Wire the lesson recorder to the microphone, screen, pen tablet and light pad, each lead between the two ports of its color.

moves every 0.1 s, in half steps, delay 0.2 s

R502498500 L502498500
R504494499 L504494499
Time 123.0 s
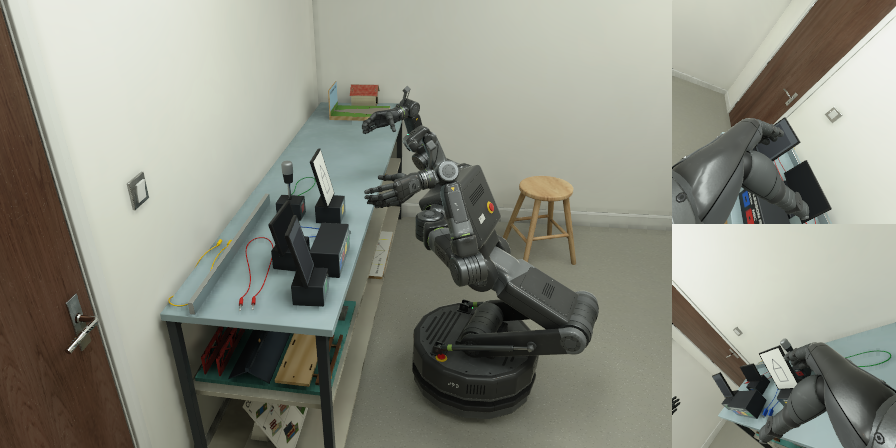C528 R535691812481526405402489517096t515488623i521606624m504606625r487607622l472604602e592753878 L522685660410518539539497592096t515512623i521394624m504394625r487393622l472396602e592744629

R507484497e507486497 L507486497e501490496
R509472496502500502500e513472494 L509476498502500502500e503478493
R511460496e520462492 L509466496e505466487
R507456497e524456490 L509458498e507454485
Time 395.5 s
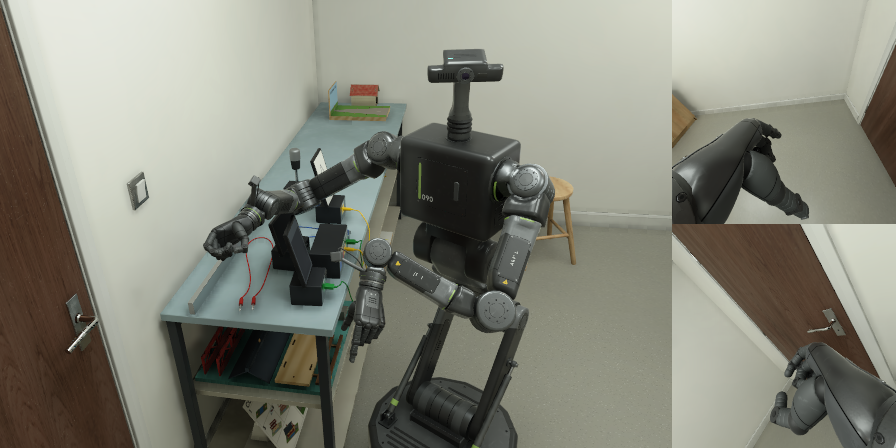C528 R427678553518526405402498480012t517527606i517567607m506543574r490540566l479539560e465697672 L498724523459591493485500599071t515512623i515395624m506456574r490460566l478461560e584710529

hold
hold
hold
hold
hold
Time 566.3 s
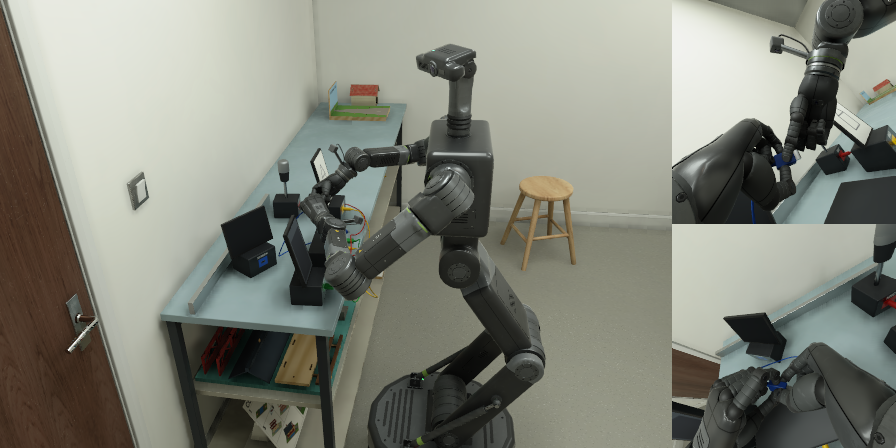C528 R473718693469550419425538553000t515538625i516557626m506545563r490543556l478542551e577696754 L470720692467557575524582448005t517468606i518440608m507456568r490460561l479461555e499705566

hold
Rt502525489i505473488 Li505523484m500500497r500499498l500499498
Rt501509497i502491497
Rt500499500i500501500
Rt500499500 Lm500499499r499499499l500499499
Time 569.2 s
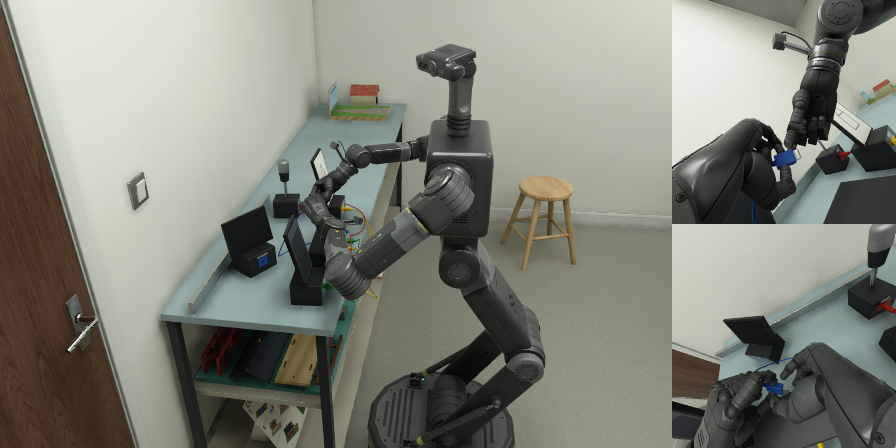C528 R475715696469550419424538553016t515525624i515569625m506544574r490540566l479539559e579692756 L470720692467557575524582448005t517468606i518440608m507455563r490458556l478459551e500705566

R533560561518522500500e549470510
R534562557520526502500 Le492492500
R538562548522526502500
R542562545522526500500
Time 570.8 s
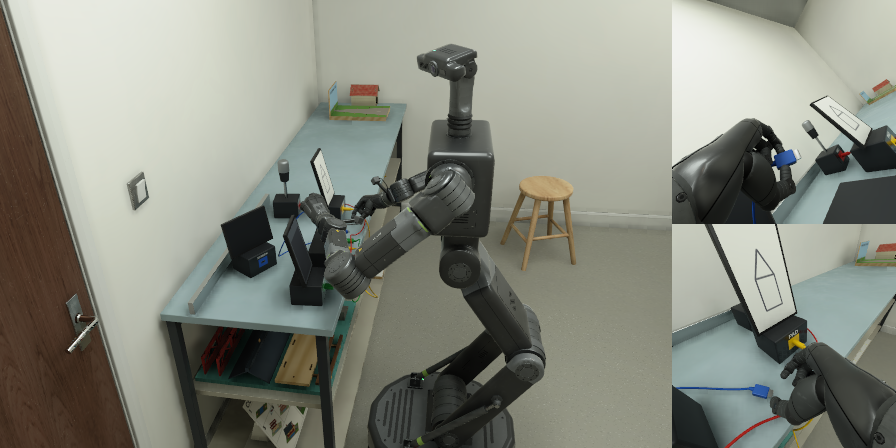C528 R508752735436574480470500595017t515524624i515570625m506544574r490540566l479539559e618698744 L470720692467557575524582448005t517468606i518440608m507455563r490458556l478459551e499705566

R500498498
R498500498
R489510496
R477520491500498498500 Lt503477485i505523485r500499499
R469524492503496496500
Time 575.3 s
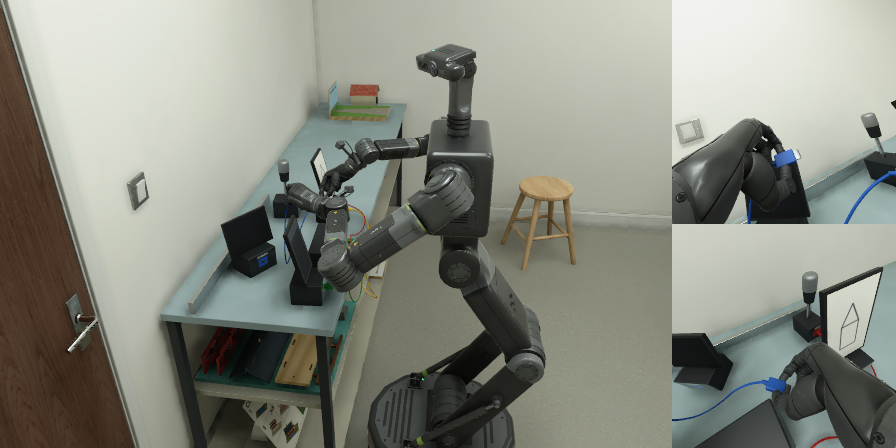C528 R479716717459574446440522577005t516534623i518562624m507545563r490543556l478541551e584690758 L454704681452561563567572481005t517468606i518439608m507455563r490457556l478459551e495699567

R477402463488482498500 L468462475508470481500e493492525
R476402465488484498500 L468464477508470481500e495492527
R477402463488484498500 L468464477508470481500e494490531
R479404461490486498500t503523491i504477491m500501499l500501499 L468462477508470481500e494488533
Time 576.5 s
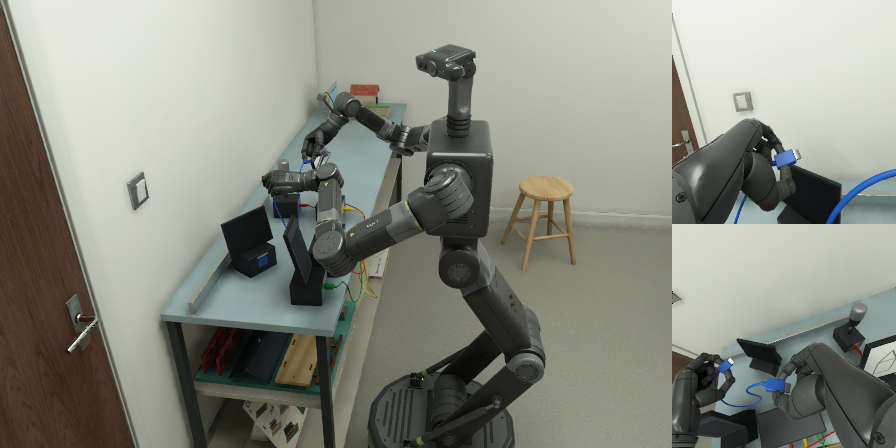C528 R471678702477566428426536557006t516533624i517562625m507546562r490543555l478542551e555685755 L441690672446568549583552520005t517468606i518439608m507455563r490457556l478459551e492695577

hold
B500498501
Rt501513496i502488497 B499492505
B497483510
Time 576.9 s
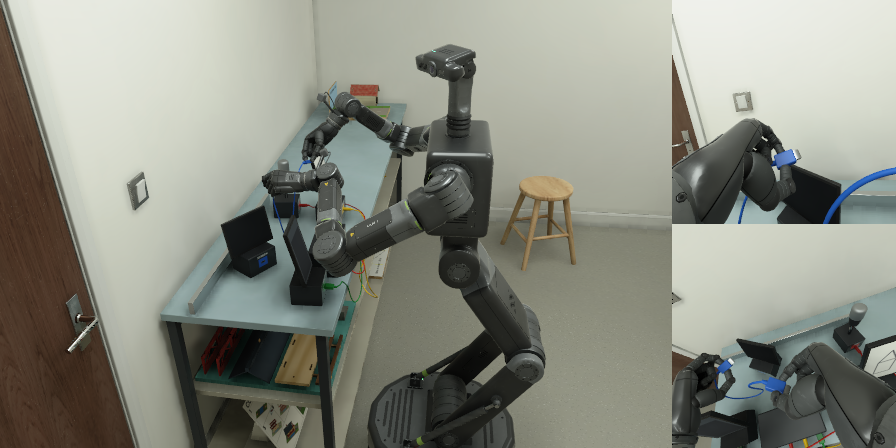C528 R471678702476566428426536557006t518532624i516562624m507546562r490543555l478542551e555685755 L441690672446568549583552520005t517468606i518439608m507455563r490457556l478459551e492695578

R504498503 B495473516
B494464522
B493456526
B493450529
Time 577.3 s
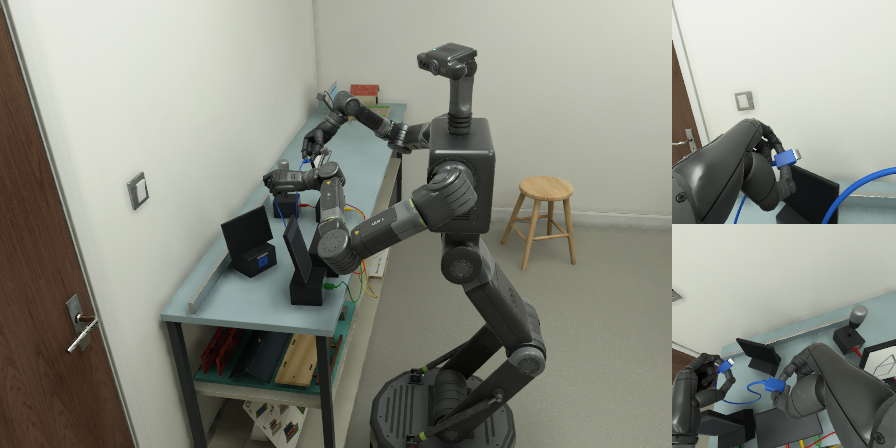C528 R471678705479566428424536554006t518532624i516562625m507545562r490543555l478542551e554685760 L442690674444568547582552523005t517468606i518439608m507455563r490457556l478459551e495695582

B492445533
B492443535
B491441536
B492441535
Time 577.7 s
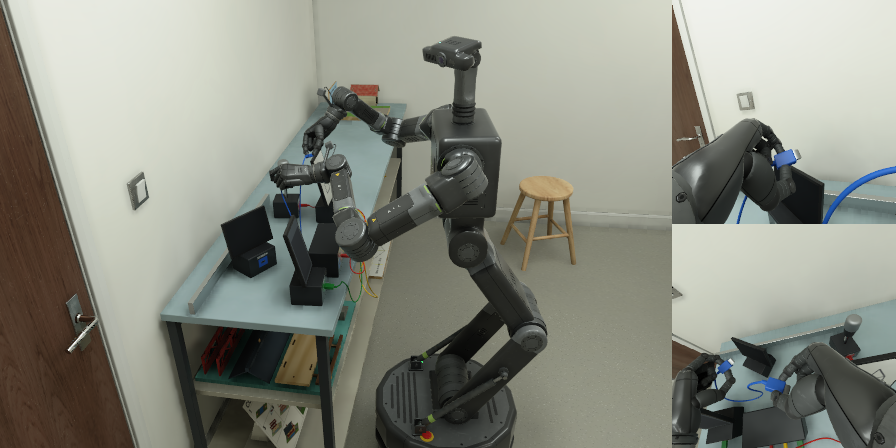C528 R471678719487566426419536546006t518532624i516562625m507545562r490543555l478542551e548685783 L446690685439568541580552531005t517468606i518439608m507455563r490457556l478459551e509695599

B492444534
B492446533
B493452529
B494458525
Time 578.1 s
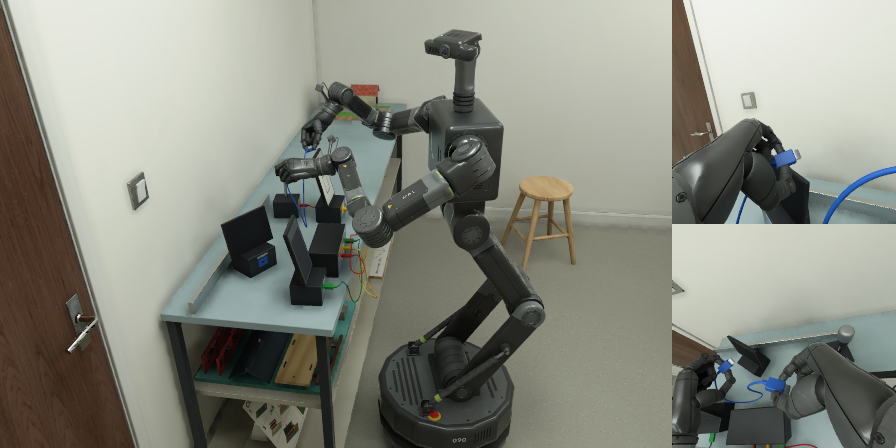C528 R470678732494565424414536537006t518532624i516562625m507546562r490543555l478542551e539685803 L448690696435568534576552539005t517468606i518439608m507455563r490457556l478459551e520695616

B495467520
B496475515
B497484510
hold
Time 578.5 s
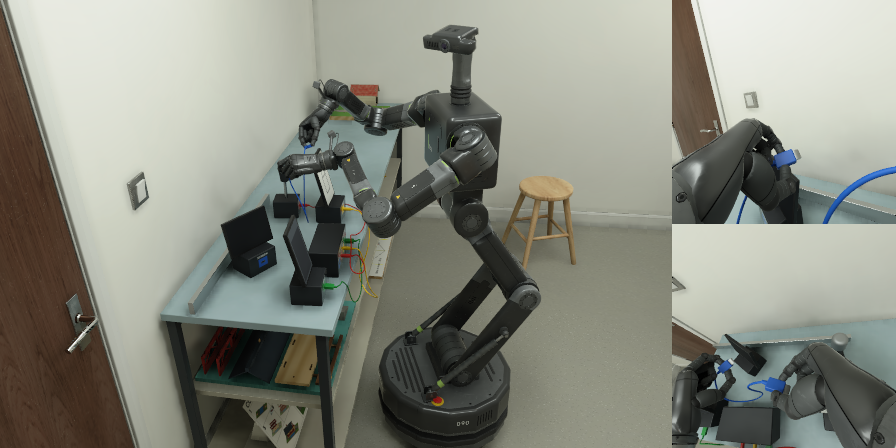C528 R469678739499565424412536532006t518532624i516562625m507545562r490543555l478542551e534685813 L449690701434568530573552543005t517468606i518439608m507455563r490457556l478459551e525695625

hold
hold
hold
hold
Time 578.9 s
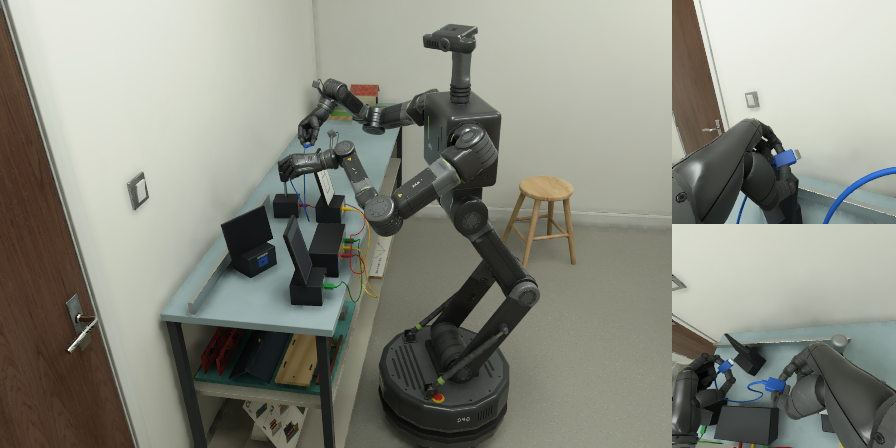C528 R468678739500566425412536531006t518532624i516562625m507545562r490543555l478542551e532685815 L449690701433568530573552545005t517468606i518439608m507455563r490457556l478459551e527695627

Rt499512497i501487496
hold
hold
Rt501513496i502488496
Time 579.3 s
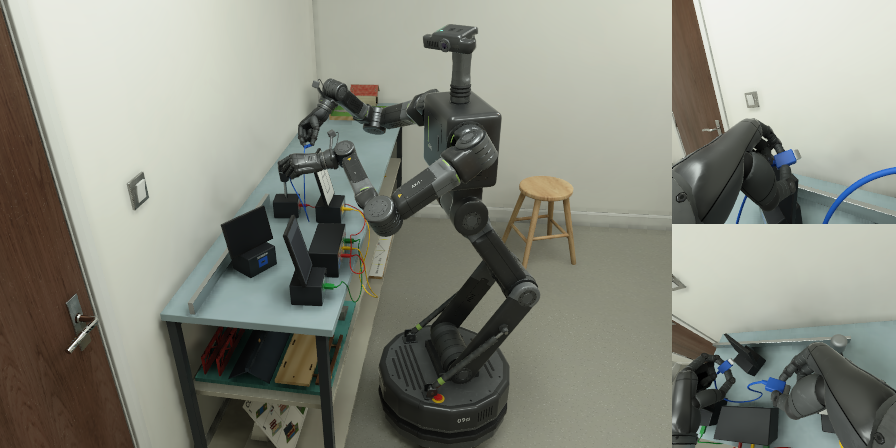C528 R468678740500565424412536531006t517532624i515562625m507545562r490543555l478542551e533685816 L449690702433568530573552544005t517468606i518439608m507455563r490457556l478459551e527695628

hold
hold
hold
R507490487500498500500 L513498486502504500500
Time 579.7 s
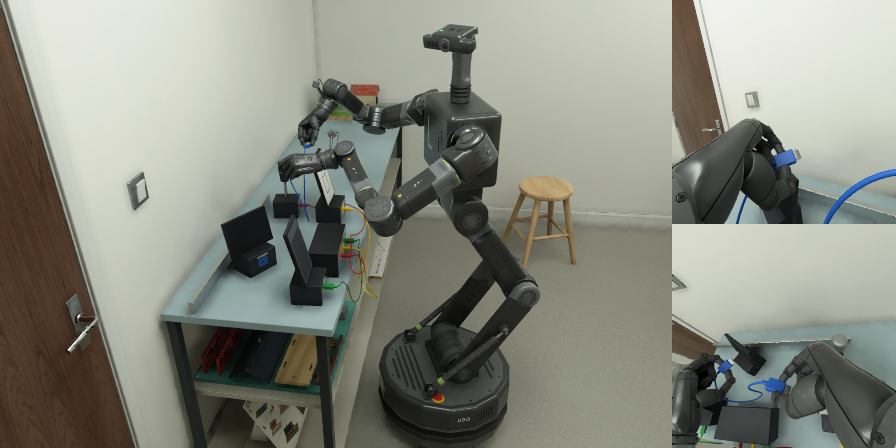C528 R468678739500566424412536531006t517532624i515562625m507545562r490543555l478542551e532685816 L449690702433568530573552544005t517468606i518439608m507455563r490457556l478459551e527695628

R510482471500496500500 L527500468502508500500
R515474454500494498500 L539500448504512501500
R517466442500492498500 L547502438506514503500e540508418
R521462433500492498500 L556504429507514503500e553508406
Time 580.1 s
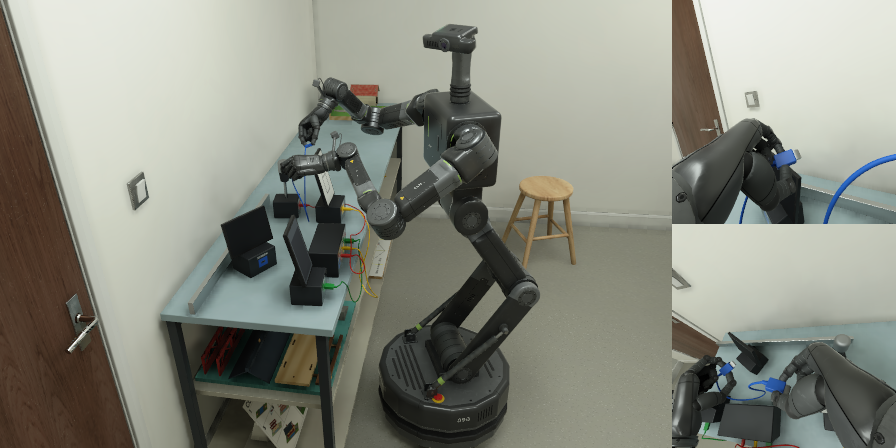C528 R469676736501565424411536530006t517532624i515562625m507545562r490543555l478542551e531684814 L452690698434568533574552542005t517468606i518439608m507455563r490457556l478459551e529696624

R522460427498490498500 L563510427507514503500e566508401
R524460419498488498500 L570514424507510505500e578508405
R523462413498486498500 L571518426507506507500
R524466407498486498500 L571526430505496507500
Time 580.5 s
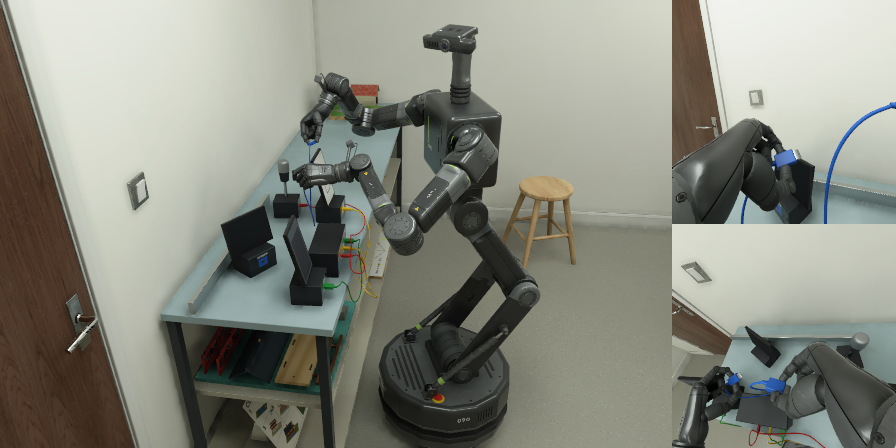C528 R474668720509565424410538522006t517532624i515562625m507545562r490543555l478542551e518681803 L466692683436564543577552537005t517468606i518439608m507455563r490457556l478459551e544698601

R523472405499484496500 L569534436504488509500
R523480403499484496500 L570542446506480509500e579530471
R521490404499482496500t500514495i502486495 L566548456506474509500e569536489
R518500406498482498500t500512496i502488496 L562556463507468507500
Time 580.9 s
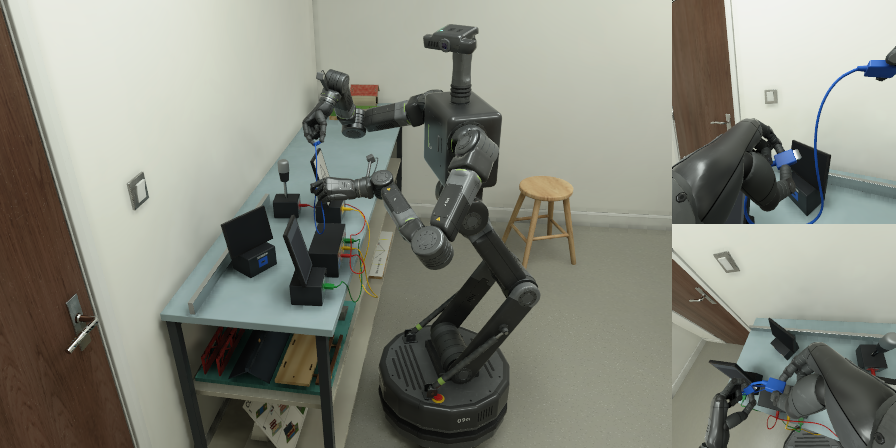C528 R479662701519564426409541512006t517532624i515562625m507545562r490543555l478542551e508677787 L480699669429558541571555544005t517468606i518439608m507455563r490457556l478459551e561703590

R516510407498482498500t500514495i502486495 L559562471507466505500
R516520409499482496500t500513496i502488496 L555566478508464502500
R513530411499482496500 L552568484509464498500e541550539
R512540417498482498500 L545570488510468490500e531544539
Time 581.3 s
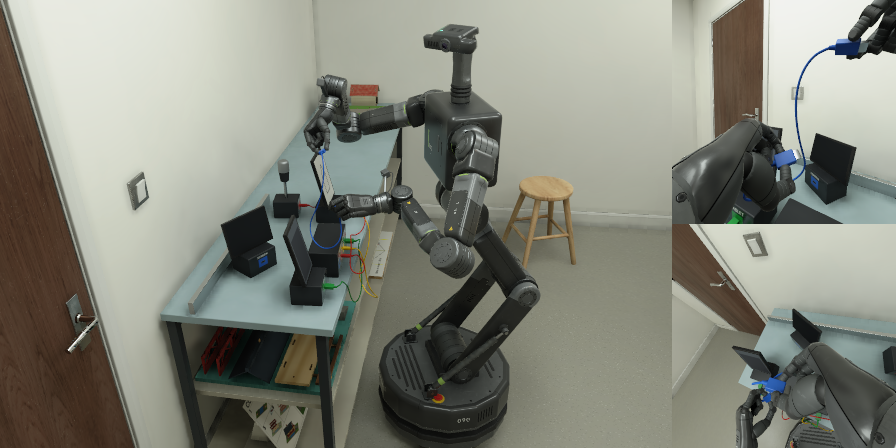C528 R482663684528563428410543502006t517532624i515562625m507545562r490543555l478542551e504677776 L490709663421554528559555559005t517468606i518439608m507455563r490457556l478459551e571710591

R511548425498484498500t500514495i502486495 L538570493509472485500e527538538
R509558432499486496500t501517494i503483494m500500501 L533572496508476479500t502478485i505524484e523534537
R506564438498486498500t501520493i503481493 L531572500509478473500e520528534
R506574446498488498500t501517494i503484494 L524570503510480469500
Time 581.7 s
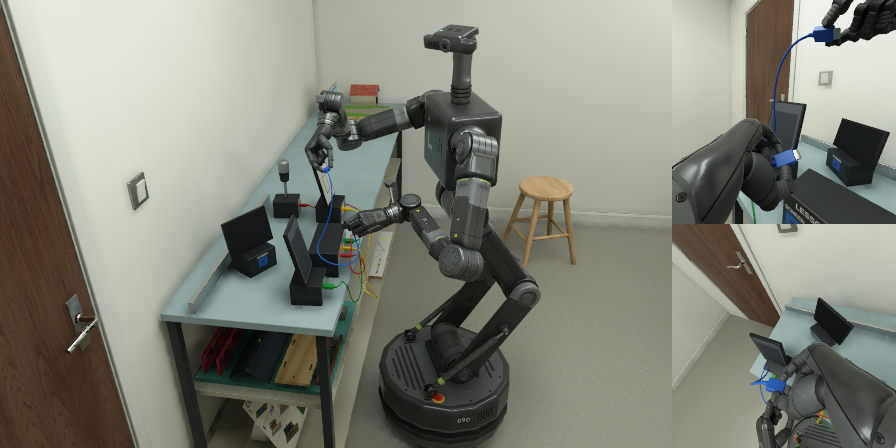C528 R485672667539562432411545491006t517532624i515562625m507545562r490543555l478542551e503680764 L499724660420558515548547574005t517468606i518439608m507455563r490457556l478459551e579719599

R506578456498488498500t501520493i503481493 L520566504510482469500
R505584466498490498500t502523492i504478491 L518562503510484469500
R501590472498492498500t502526490i504475489 L515558505510482469500
R500590480498492498500t501518494i503482493m500500499 L511550504512482472500e497518534
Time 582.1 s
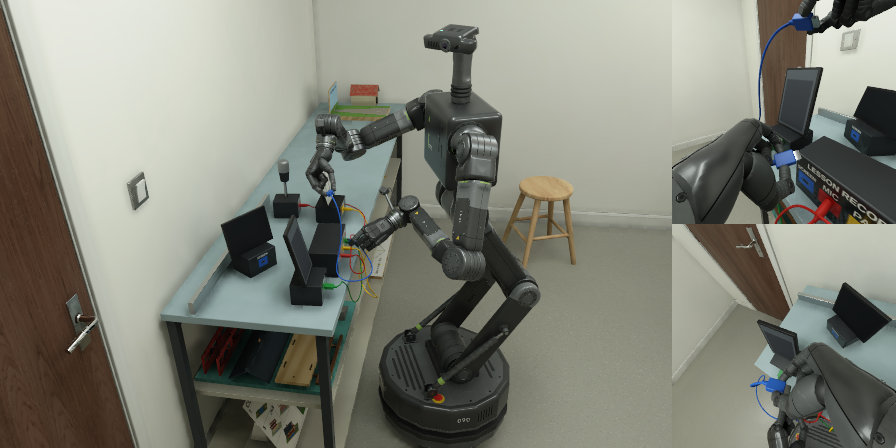C528 R487690655547561436414547481006t517533624i515562625m507545563r490543555l478542551e507690756 L505741660433574509545529585005t516467606i519439609m507455563r490457556l478459551e583726608

R498590487498492498500t501511497i500488496 L507544503513480474500e496514532
R493588495498492500500i496487495 L504538501514480480500e498512530
R492584498498492500500t504512496i500488496 L504532501515478485500
R489580504500492498500t503513496m500500501 L504526499516478489500
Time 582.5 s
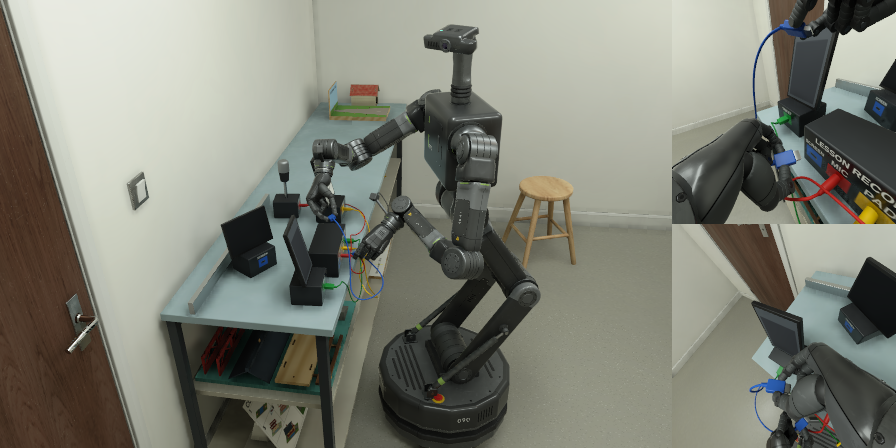C528 R486709652552559439416548476006t516532624i516562625m507545562r490543555l478542551e512698756 L507751660446584509536514592005t516467606i519439609m507455563r490457556l478459551e583729615

R487572506500490498500 L502520500516478491500
R486562508500490498500 L500516498516482493500
R486552508498492498500 L500512498513484496500
R488538508 L500506498509488498500
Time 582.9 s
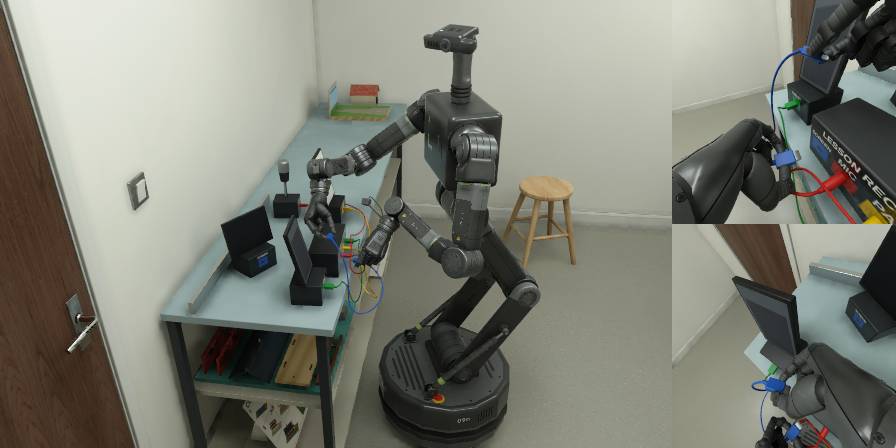C528 R484723652556559442418549470006t518532624i515562625m507545563r490543555l478542551e514702756 L507756660450586510524502597005t516467606i519439609m507455563r490457556l478459551e584731619

R493524507500496500500 L500504500506490499500
R497510504
hold
R502498500
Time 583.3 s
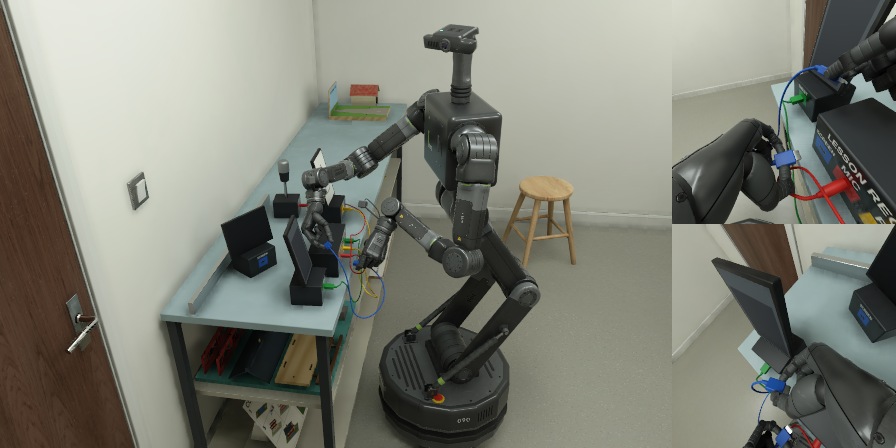C528 R482731654559558444420550467006t518532624i515562625m507545563r490543555l478542551e516704755 L507758659451586512516496599005t516467606i519439609m507455563r490457556l478459551e585732622

hold
Rt500513496
hold
hold
